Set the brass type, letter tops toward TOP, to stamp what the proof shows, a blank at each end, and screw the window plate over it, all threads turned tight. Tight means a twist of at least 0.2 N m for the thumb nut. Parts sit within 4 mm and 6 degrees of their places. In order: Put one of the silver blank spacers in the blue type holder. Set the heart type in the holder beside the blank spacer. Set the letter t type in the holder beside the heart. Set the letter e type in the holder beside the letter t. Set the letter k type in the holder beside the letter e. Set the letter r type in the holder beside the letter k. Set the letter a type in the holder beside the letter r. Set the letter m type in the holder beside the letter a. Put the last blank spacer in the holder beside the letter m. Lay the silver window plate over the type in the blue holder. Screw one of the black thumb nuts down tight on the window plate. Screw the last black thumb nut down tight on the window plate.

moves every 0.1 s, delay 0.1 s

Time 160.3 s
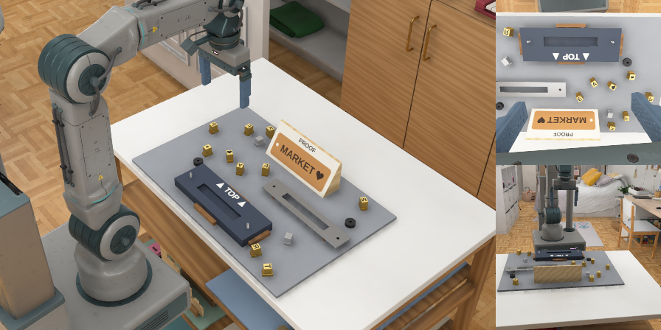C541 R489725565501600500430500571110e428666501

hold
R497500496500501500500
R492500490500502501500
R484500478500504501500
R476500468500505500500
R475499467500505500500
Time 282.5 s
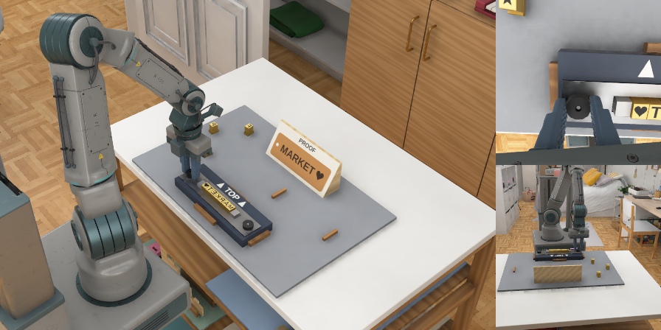C541 R466793576501600501573500431024e420672533

R500500500500499500500
R500500499500487500500e498500500
R500500499500469500500
R500501500500453499500
R501500500500444500500
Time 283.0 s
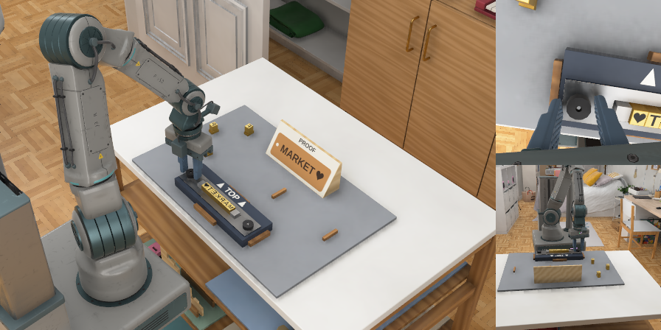C541 R466793576501600501585500447033e420672533

R500500500500439500500
R500500500500437500500
R500500500500437500500
R500499499500438500500
R500499500500438499500
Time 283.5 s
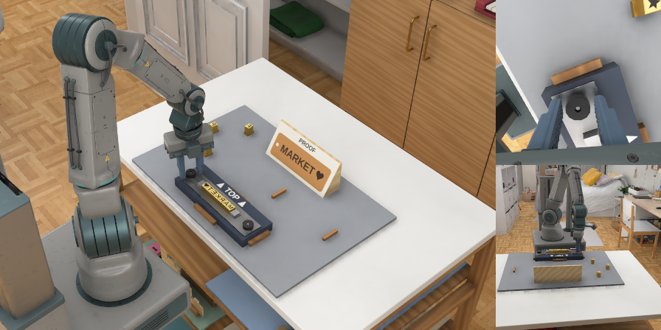C541 R466793576500600501588499548033e427670529

R500500500500437499500
R500500500500437500500
R500500500500437500500
R500500499500437500500
R500500499500437500500
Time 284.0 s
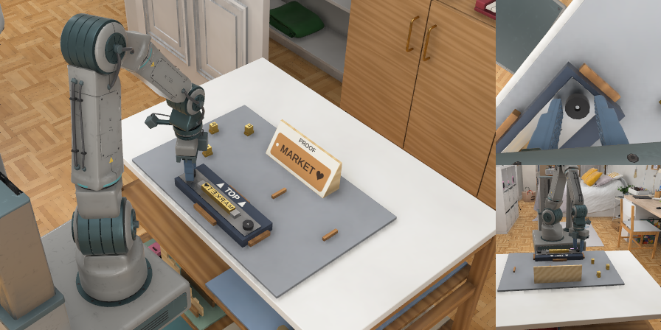C541 R466793576501600501495499600033e431670527

R500500500500438500500
R500500500500438499500
R500500500500437499500
R500500499499437499500
R501500500499437500500
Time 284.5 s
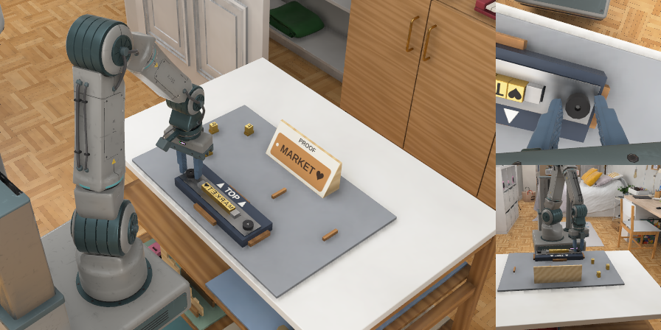C541 R466793576501600501408500540033e434669525

R500500500500437500500
R500500500500437500500
R500500500500438499500
R500500500500438499500
R500500500500437500500
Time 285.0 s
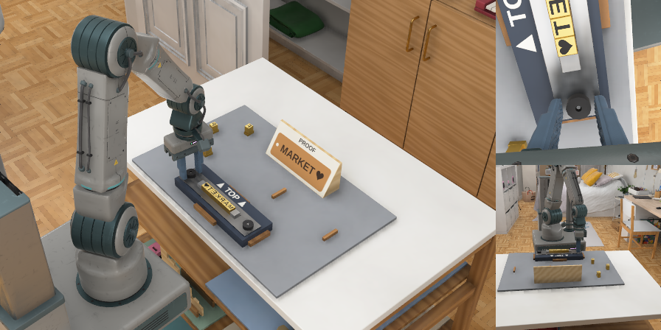C541 R466793576501600501424501435033e437669524

R500499500500437500500e500500500
R500500500500437499500
R499500500500437499500
R500500499500438500500
R501500500500452500500
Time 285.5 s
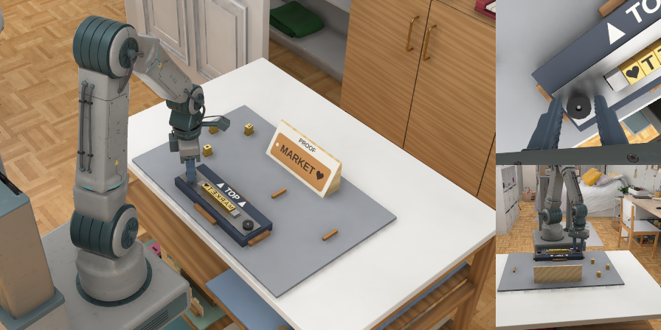C541 R466793576501600501525501403033e437669523

R500500500500471500500
R500500500500484500500
R500500500500488500500
R500500500500489500500
R500500500500489500500
